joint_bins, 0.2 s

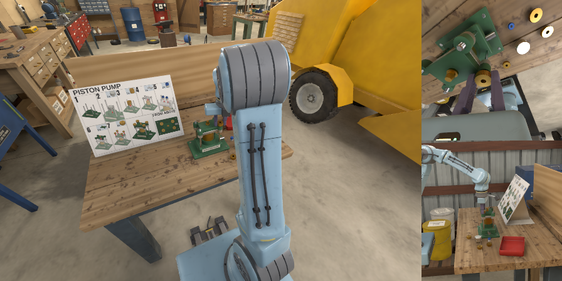R joints -5 19 -24 101 -11 72 153, 511 -108 152, 1 0 -100, -25 -97 0, 26. Torso joints 381. Base. Camera 17 153 573, 67 -28 -69, -38 -92 0

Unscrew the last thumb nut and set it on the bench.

140 129 144 124 122 129 52 63 128 128 128 128
